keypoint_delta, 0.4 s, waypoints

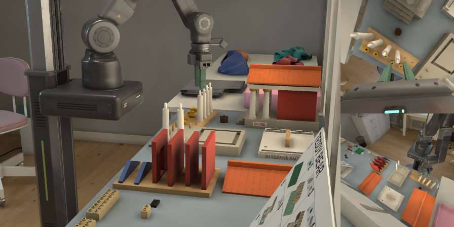R 106 368 1739, 0 100 0, 33 0 -94, 31. Base. Camera 521, 0 27 96, 100 1 0

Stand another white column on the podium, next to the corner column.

R499556499500499500501499501 B500500500
